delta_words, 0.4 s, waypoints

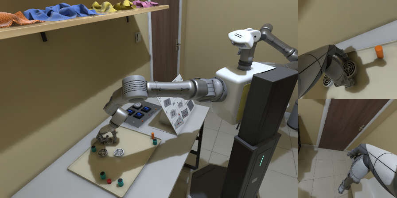R 782 456 1489, 0 100 0, -46 0 89, 104, tips 9 -10 133, 25 112 135, 7 113 135, -11 113 131. L -299 798 888, 0 100 0, 100 0 -2, 68, tips 12 -9 134, 26 -93 136, 7 -93 135, -11 -43 71. Base. Camera 819, -2 49 87, 100 5 0

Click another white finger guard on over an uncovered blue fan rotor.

R right 0 tipaway 0 L right 0 cw 1 close 28t501491500i500508499m500509500r500500500 B500500500
